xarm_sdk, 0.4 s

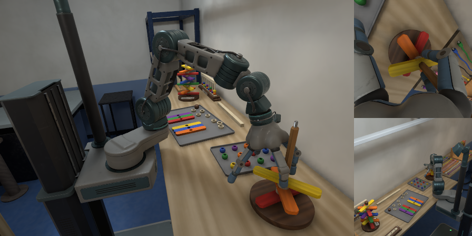R 508 -268 103, 19 -27 -94, -20 -95 24, 151, tips 0 -126 136, 44 0 159, 0 43 159, -125 0 136. Base. Camera 177 -643 498, 14 90 -42, 98 -19 -8
arm.set_servo_cartesian([508.2, -267.9, 103.0, 165.9, -13.7, -8.6])
arm.set_gripper_position(799)
arm.move_thumb(0.0, -126.4, 135.6)
arm.move_index(43.8, 0.0, 159.4)
arm.move_middle(0.0, 43.4, 159.1)
arm.move_ring(-125.5, 0.0, 136.2)
base.move(0.0, 0.0, 0.0)

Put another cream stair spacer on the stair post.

arm.set_servo_cartesian([480.3, -224.3, 127.8, 174.3, -5.6, -10.0])
arm.set_gripper_position(786)
arm.move_thumb(0.0, -125.7, 135.1)
arm.move_index(41.5, 0.0, 157.3)
arm.move_middle(0.0, 40.9, 157.0)
arm.move_ring(-125.9, 0.0, 135.8)
